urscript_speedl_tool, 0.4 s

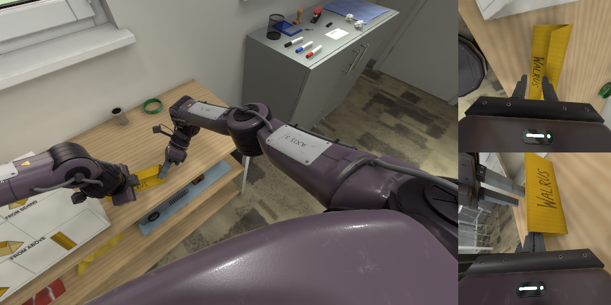R -246 622 317, -51 58 -64, -31 57 76, 1. L -322 596 256, -13 94 32, -36 -34 87, 31. Base. Camera 650, 0 83 56, 100 0 0

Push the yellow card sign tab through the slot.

speedl(in_tool([-0.003, -0.003, 0.002, -0.05, 0.01, -0.04]), a=5) # right
rq_move(255) # right
speedl(in_tool([0.002, 0.008, 0.014, 0.00, 0.00, 0.00]), a=5) # left
rq_move(184) # left
set_base([0.000, 0.000, 0.000])
